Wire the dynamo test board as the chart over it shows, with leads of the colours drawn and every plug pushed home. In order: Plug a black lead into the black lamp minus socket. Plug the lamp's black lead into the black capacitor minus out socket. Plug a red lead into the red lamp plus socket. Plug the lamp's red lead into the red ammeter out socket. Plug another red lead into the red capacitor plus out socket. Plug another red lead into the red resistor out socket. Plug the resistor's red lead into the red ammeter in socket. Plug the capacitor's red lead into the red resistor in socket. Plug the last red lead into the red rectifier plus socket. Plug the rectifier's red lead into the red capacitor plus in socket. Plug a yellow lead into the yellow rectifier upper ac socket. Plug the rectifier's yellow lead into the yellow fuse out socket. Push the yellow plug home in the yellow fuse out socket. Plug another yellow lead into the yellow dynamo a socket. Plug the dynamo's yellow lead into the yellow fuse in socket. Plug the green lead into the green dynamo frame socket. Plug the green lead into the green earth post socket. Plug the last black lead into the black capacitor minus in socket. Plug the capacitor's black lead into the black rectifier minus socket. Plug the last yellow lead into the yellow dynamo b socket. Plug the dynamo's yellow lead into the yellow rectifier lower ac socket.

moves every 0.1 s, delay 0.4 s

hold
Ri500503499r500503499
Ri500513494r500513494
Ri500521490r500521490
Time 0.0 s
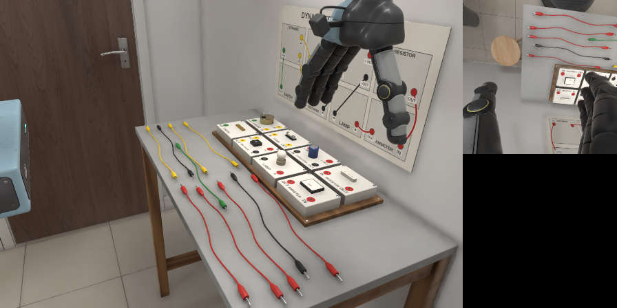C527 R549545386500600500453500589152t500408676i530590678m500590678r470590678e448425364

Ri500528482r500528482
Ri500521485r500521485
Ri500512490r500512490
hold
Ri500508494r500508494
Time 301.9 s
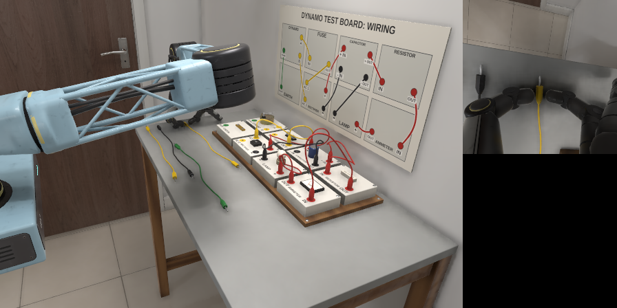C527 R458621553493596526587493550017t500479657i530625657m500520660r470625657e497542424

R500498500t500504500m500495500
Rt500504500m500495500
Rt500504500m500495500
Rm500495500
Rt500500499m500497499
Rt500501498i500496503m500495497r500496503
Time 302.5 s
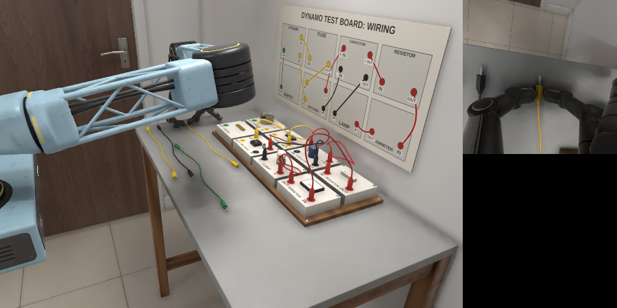C527 R458620553493596526587493550009t500482658i530625657m500515660r470625657e497542424

Rt500503498i500494505m500493497r500494505
R500498500i500493506m500494497r500493506
R500488500t500504498i500494505r500494505
R499477499500501500500t500505497i500494505m500493496r500493505
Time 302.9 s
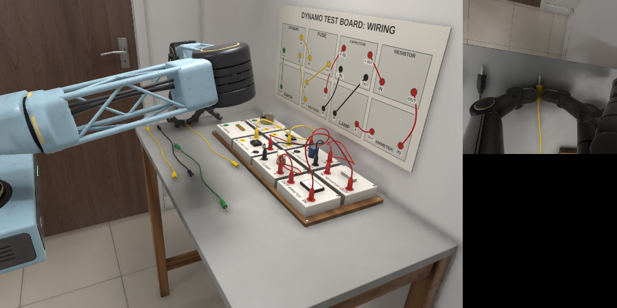C527 R458620553493596526587493550004t500484659i530625657m500512661r470625657e497542424

R495471495499503500500t500506497i500495504r500494504
R488470491498506499500i500495503m500492496r500494504
R477470483497510498500i500496503m500491495r500493505e494471499
R467470476495514498500t500507496i500496503m500490494r500493504e492467499
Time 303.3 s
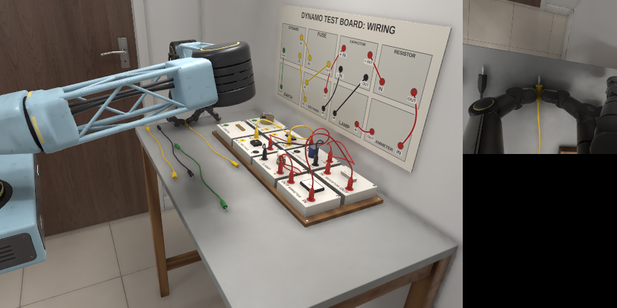C527 R458618553493596526587493550004t500484658i530618663m500511660r470618663e497541424

R461471471494518498500i500494504m500489494r500494504e488462502
R458473469493520498500t500508496i500497502r500496503e484461506
R454482466492521499500m500488493r500497502
R452492464492521499500t500509495i500498501m500487492r500497502
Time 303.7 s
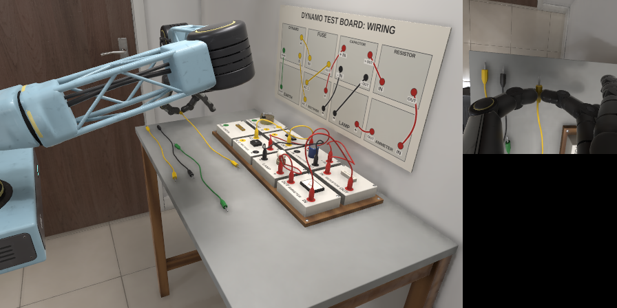C527 R452605549497597524591493541004t500484658i530612667m500511660r470611667e495530423

R451497464491522500500m500486492
R450499464491522501500t500510494i500497502m500485491r500497501e482480515
R452500464491522501500i500496502r500497501e483484515
R454500465492522502500i500496502m500484490r500496502e484486514
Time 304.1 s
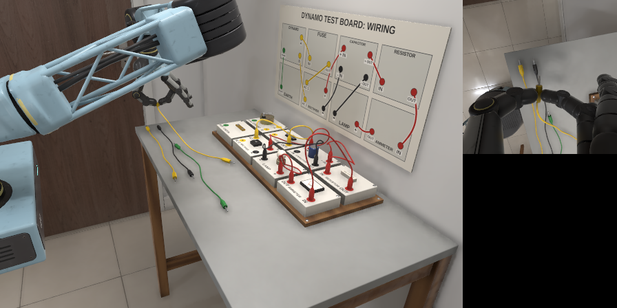C527 R434595535505599515599493514003t500484658i530608670m500511660r470605671e489514424

R463500470492521503500t500511494m500483490r500496502e488490510
R477500477493519503500i500496502r500496502e493494505
R500500487493519504500i500495502r500496502e502500497
R520500495493520504500e509505490
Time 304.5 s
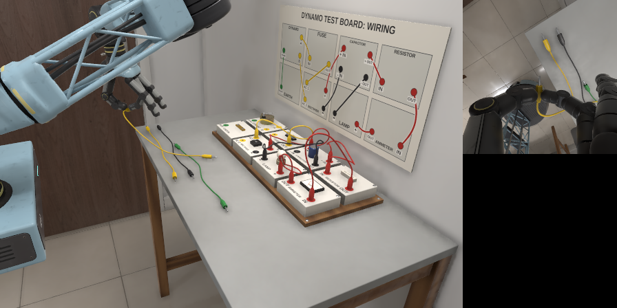C527 R413594519508600502598493482003t500484658i530605672m500511660r470601673e481504430

R541501503493522505500t500511493i500496502
R554501509493522505500
R560501512494522506500
R560501512495522506500
